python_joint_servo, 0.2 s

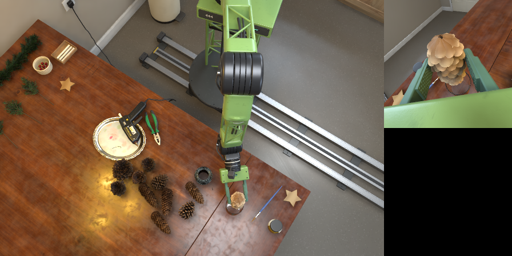R joints -18 62 116 -11 -64 0, 914 315 207, 80 44 -41, 48 -88 0, 59. Torso joints 856. Base. Camera 1195 261 1722, -32 -14 -94, -35 94 -3
arm.servo_j([-0.308, 1.076, 2.029, -0.193, -1.118, 0.006])
arm.gripper.move(0.059)
torso.move(0.856)
base.move(0.000, 0.000, 0.000)

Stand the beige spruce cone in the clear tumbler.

arm.servo_j([-0.307, 1.087, 2.025, -0.193, -1.123, 0.004])
arm.gripper.move(0.050)
